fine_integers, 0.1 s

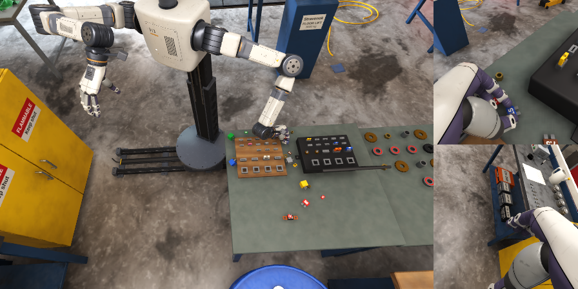R 521 19 1380, 0 0 -100, 100 0 0, 96, tips 15 -12 123, 21 106 124, 4 106 125, -13 107 122, -28 104 102. L 73 641 896, 1 57 -82, 100 -3 0, 3, tips 15 -34 125, 16 -60 126, 6 -43 74, -10 -40 66, -21 -39 59. Base. Camera 825 645 2019, -43 -26 -86, -46 89 -4
52081,1887,137970,-22223,-22202,-2,9600,1496,-1203,12307,2111,10564,12424,396,10632,12533,-1254,10667,12163,-2812,10436,10222,7348,64084,89612,-19051,-18467,-5953,258,1514,-3412,12459,1551,-5992,12575,646,-4347,7402,-978,-4018,6581,-2119,-3937,5932,0,0,0

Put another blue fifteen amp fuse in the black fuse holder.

52060,1875,137967,-22221,-22202,-4,9600,1492,-1200,12307,2112,10562,12425,393,10631,12533,-1256,10666,12164,-2813,10435,10224,7333,64057,89603,-19062,-18473,-5954,0,1514,-3712,12359,1551,-5692,12475,636,-4280,7451,-984,-4020,6541,-2096,-3934,5929,0,0,-2
